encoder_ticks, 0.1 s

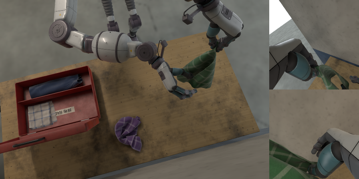R joints 102 25 -71 86 25 -41 131, 967 113 1167, 41 85 -32, 90 -43 0, 36, tips 21 30 153, 30 86 154, 6 86 154. L joints 139 23 -84 67 58 -109 87, 905 179 1374, 12 3 -99, -58 -81 -9, 0, tips 22 -50 153, 30 -64 155, 5 -56 152. Torso joints 443. Base. Camera 1165 -187 2020, -29 6 -96, 30 95 -4
3211,2331,1235,3029,2327,1584,3535,36,21,30,153,30,86,154,6,86,154,3626,2313,1091,2808,2711,804,3037,0,22,-50,153,30,-64,155,5,-56,152,443,0,0,2048

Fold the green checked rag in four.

3212,2331,1234,3029,2327,1584,3535,36,21,30,153,30,86,154,6,86,154,3626,2313,1091,2808,2711,804,3037,0,26,-83,138,29,-39,144,6,-51,149,443,0,0,2048
